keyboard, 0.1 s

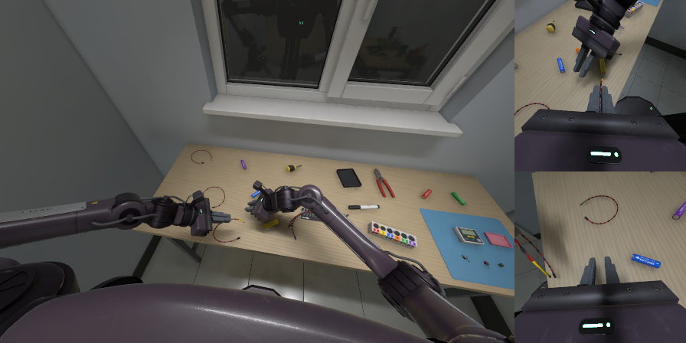R -32 637 335, -61 74 28, 41 0 91, 16. L -105 563 252, 74 65 21, 27 0 -96, 3. Camera 710, 0 77 64, 100 0 0

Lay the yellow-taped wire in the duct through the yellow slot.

L> a2 f13 w15 e1
